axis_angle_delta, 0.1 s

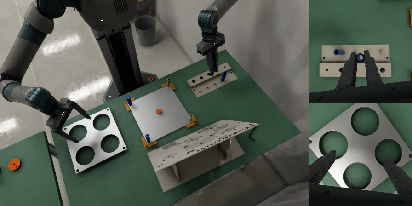R 501 -365 117, 21 21 -96, 71 -71 0, 113. L 520 340 148, 34 6 -94, 13 -99 -1, 17. Base. Camera 1015 -162 1013, -46 15 -87, 44 90 -7

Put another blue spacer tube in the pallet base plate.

right position: 0.0 0.0 0.0; rotation: 0.99 0.14 -0.02 0.1
left position: -3.0 -6.8 1.0; rotation: 0.03 0.16 -0.99 23.6; gripper: 0.0
base: 0.0 0.0 0.0
